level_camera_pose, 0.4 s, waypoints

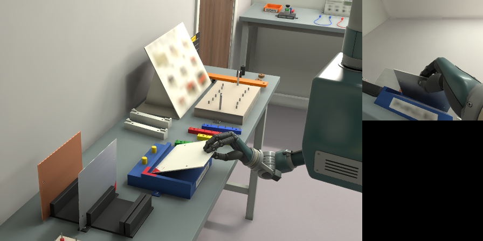R 114 720 1315, -93 12 -34, -14 -99 5, 0, tips 16 41 123, 20 54 125, 4 52 125, -12 50 122, -27 49 109. Base. Camera 815, 2 43 90, 100 -4 0
R528680579407512466486401505000t500500500i500500500m500500500r500500500l500500500 B500500500

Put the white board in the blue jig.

R528691579407513466484401505000t500530485i500479490m501493496r500497498
